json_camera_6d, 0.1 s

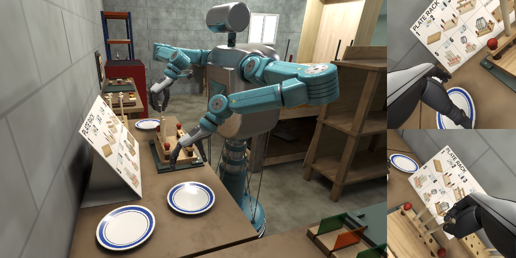R -143 -87 957, -1 92 40, -86 19 -47, 4, tips 15 36 124, 24 54 125, 6 55 125. L -15 115 778, -1 92 39, 95 -12 30, 96, tips 15 12 123, 21 -106 124, 4 -106 125. Base. Camera 516, 1 -92 -39
{"right": {"position": [-0.143, -0.087, 0.957], "rotation": [0.509, 0.353, -0.785, -0.861, 0.194, -0.471], "gripper": 0.004, "thumb": [0.015, 0.036, 0.124], "index": [0.024, 0.054, 0.125], "middle": [0.006, 0.055, 0.125]}, "left": {"position": [-0.015, 0.115, 0.778], "rotation": [-0.320, -0.374, 0.870, 0.947, -0.118, 0.298], "gripper": 0.096, "thumb": [0.015, 0.012, 0.123], "index": [0.021, -0.106, 0.124], "middle": [0.004, -0.106, 0.125]}, "base": [0.000, 0.000, 0.000]}

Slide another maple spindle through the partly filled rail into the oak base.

{"right": {"position": [-0.143, -0.082, 0.960], "rotation": [0.509, 0.352, -0.785, -0.860, 0.195, -0.471], "gripper": 0.000, "thumb": [0.015, 0.041, 0.122], "index": [0.023, 0.051, 0.124], "middle": [0.007, 0.051, 0.123]}, "left": {"position": [-0.015, 0.115, 0.778], "rotation": [-0.320, -0.374, 0.870, 0.947, -0.118, 0.298], "gripper": 0.096, "thumb": [0.015, 0.012, 0.123], "index": [0.021, -0.106, 0.124], "middle": [0.004, -0.106, 0.125]}, "base": [0.000, 0.000, 0.000]}
